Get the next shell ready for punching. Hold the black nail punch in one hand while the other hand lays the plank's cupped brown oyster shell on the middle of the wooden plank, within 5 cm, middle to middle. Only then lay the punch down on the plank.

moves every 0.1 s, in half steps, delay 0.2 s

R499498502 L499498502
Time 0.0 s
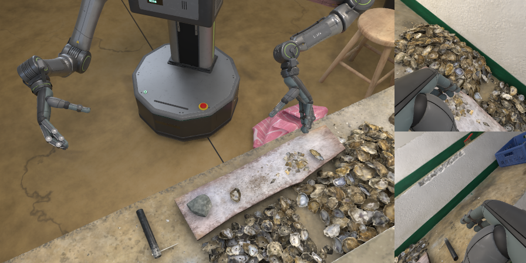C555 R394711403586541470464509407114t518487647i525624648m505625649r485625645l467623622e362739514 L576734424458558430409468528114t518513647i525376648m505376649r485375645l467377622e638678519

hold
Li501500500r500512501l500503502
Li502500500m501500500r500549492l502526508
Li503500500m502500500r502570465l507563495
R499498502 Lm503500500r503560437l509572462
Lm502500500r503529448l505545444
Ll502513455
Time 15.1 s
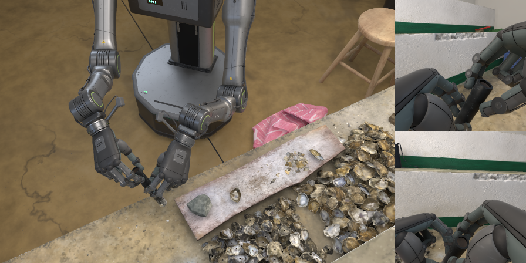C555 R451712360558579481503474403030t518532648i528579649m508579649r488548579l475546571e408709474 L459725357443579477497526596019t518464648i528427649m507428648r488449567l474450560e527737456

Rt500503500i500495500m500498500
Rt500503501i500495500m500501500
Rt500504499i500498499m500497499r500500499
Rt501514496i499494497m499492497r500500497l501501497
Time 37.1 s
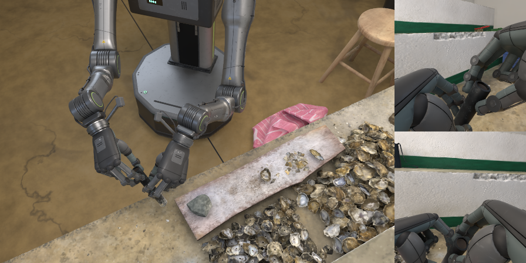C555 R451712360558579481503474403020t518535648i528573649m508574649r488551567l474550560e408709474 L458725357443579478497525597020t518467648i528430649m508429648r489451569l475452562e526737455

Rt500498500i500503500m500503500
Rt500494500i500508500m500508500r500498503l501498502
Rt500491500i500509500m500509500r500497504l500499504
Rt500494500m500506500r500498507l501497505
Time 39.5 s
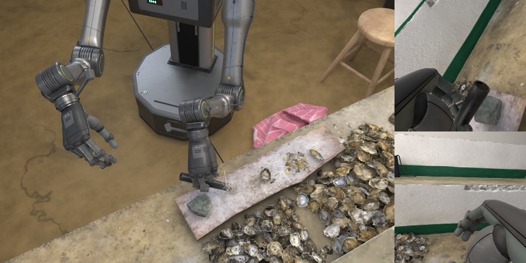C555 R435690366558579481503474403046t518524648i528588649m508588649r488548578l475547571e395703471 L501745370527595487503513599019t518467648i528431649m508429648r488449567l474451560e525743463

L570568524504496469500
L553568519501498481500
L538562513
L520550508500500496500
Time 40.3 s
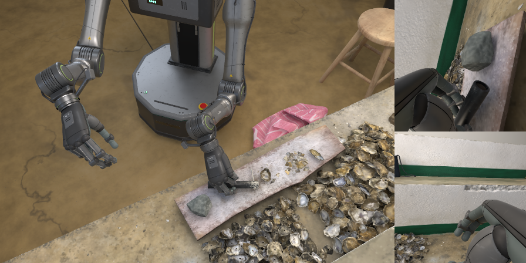C555 R435690366558579481503474403046t518524648i528588649m508588649r488548578l475547571e395703471 L523766377556583493502507600019t518467648i528431649m508429648r488449567l474451560e529752477

hold
L499500502
hold
hold
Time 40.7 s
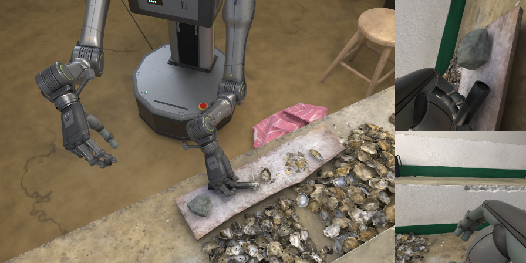C555 R435690366558579481503474403046t518524648i528588649m508588649r488548578l475547571e395703471 L523767377556582493502507600019t518468648i528431649m508429648r488449567l474451560e529753478

R499498502
Lt502482495i498508497m499507497
Lt500496499i500502499m500502499
Lt500501500i500499500m500499500
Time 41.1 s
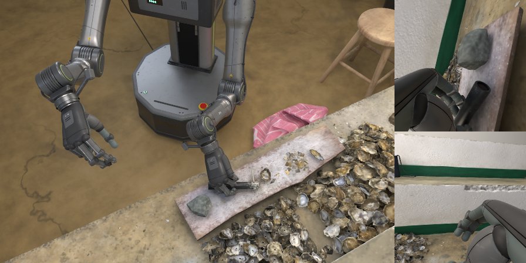C555 R435690366558579481503474403046t518524648i528588649m508588649r488548578l475547571e395703471 L523767377556582493502507600019t518467648i528431649m508429648r488449567l474451560e529753478

hold
Lt501500500i500499500m500499500
Li500498500m500499500
Lt501502499i500495500m500496500
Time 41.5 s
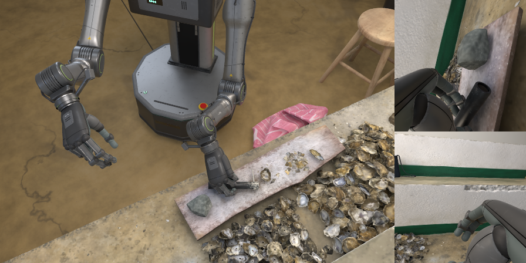C555 R435690366558579481503474403046t518524648i528588649m508588649r488548578l475547571e395703471 L523767377556582493502507600023t518470648i528431649m508428648r488449567l474451560e529753478

Lt500506499i500487500m500491500r500501502l500500503
Lt500507500i500482501m500490501r501504504l500502504
Lt499504500i500483500r500502507l501502507
Lt500499501i500489500r500501504
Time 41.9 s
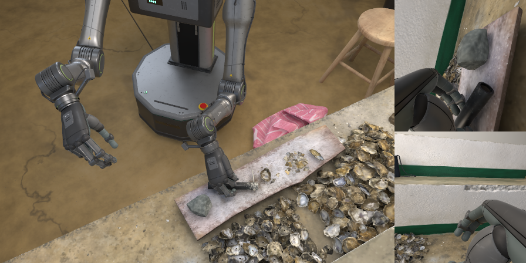C555 R435690366558579481503474403046t518524648i528588649m508588649r488548578l475547571e395703471 L523767377556582493502507600029t519472647i528426648m508424648r488449568l474451561e529753478

Lt500497500i500498500m500499500r500500503
Lt500496501i500505501r500500502l500500502
Lt500497500r500500502l500500502
Li500505500r500500502l500500502
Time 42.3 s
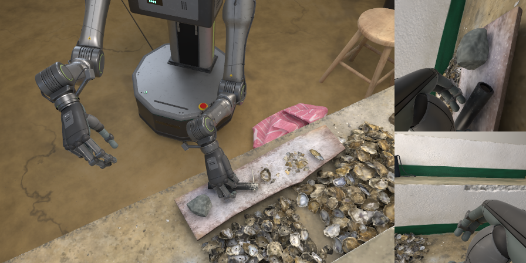C555 R435690366558579481503474403046t518524648i528588649m508588649r488548578l475547571e395703471 L523768377556583493502507600044t518475648i528410649m508417649r488452574l474453568e529753478

Lr500500502
L499496502t500502500i501500500m500497500r500500503l501500501
L497488501t500506500i501495500m500494500l501501501
L495476502i501494500
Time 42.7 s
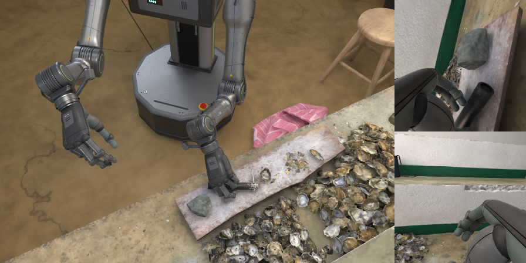C555 R435690366558579481503474403046t518524648i528588649m508588649r488548578l475547571e395703471 L523767377556582493502507600038t518472648i528416649m508417649r488452576l474453570e529753478

L490456503
L486432503
L475406503i499500500
L468388504
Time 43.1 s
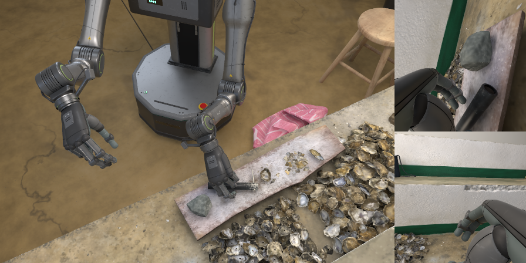C555 R435690366558579481503474403046t518524648i528588649m508588649r488548578l475547571e395703471 L522765377556583493502507600048t518477648i529411649m508411649r488452579l475454571e529752477

L461380506
L463388506
L472414506
L481444505
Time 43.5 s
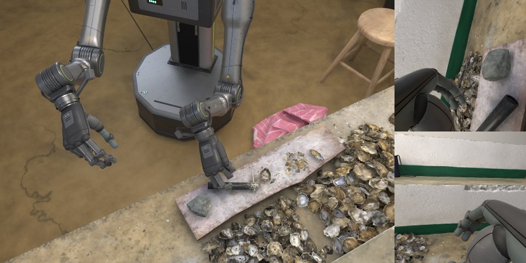C555 R435690366558579481503474403046t518524648i528588649m508588649r488548578l475547571e395703471 L517746377556583492502508600050t518478648i528410649m508411649r488452579l475454571e524747469

L490472503
hold
L499496502
hold
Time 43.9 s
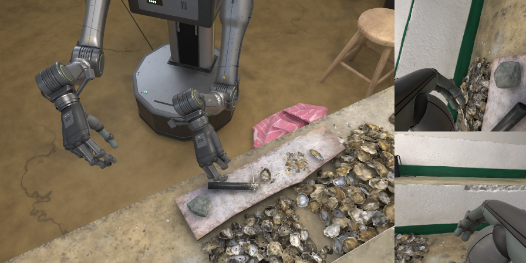C555 R435690366558579481503474403046t518524648i528588649m508588649r488548578l475547571e395703471 L513735378556583493502508600050t518478648i528410649m508411649r488452579l475454571e519743463

hold
hold
hold
hold
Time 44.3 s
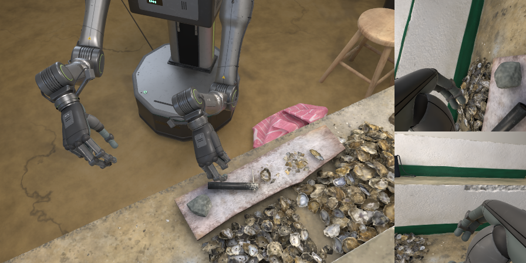C555 R435690366558579481503474403046t518524648i528588649m508588649r488548578l475547571e395703471 L513734378556582493502507600050t518478648i528410649m508411649r488452579l475454571e519743463

hold
hold
hold
hold
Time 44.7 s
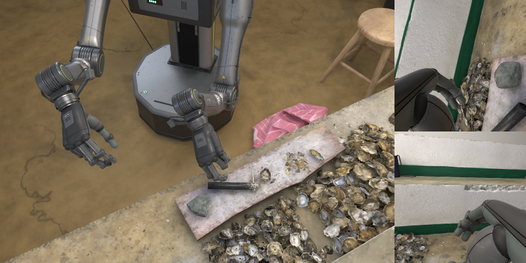C555 R435690366558579481503474403046t518524648i528588649m508588649r488548578l475547571e395703471 L513734378556582493502507600050t518478648i528410649m508411649r488452579l475454571e519743463

done
